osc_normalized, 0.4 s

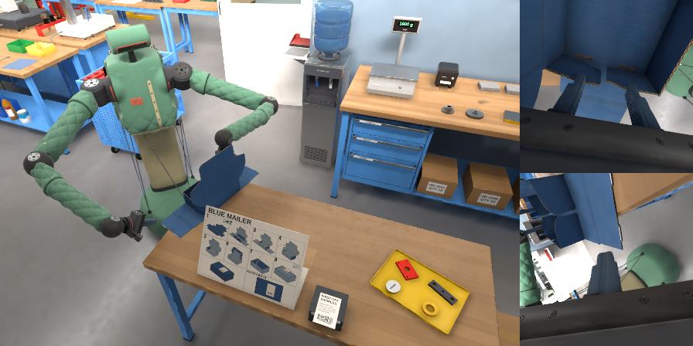R 865 -105 61, -41 70 -58, 29 -50 -81, 0. L 690 310 85, 0 0 -100, -86 -52 0, 57. Base. Camera 2010 25 1212, -72 25 -65, 36 93 -4

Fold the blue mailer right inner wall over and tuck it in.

[0.011, -0.037, -0.016, 0.010, 0.008, 0.000, 0.99, -0.001, 0.003, 0.000, 0.000, 0.000, 0.000, -0.05, 0.000, 0.000, 0.000]
